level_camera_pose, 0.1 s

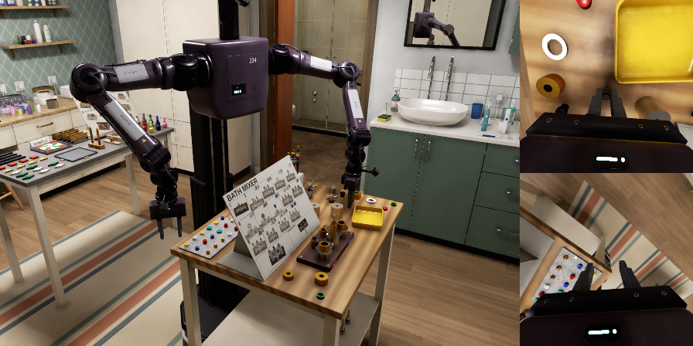R -301 703 1126, 0 100 1, -98 0 -22, 47. L 380 779 1501, 0 100 0, -42 0 -91, 14. Base. Camera 814, 0 40 92, 100 1 0
R425676532500600501402500478047 L595695625500600500458500409014 B500500500

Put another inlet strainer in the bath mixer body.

L595694625500600500458500409011
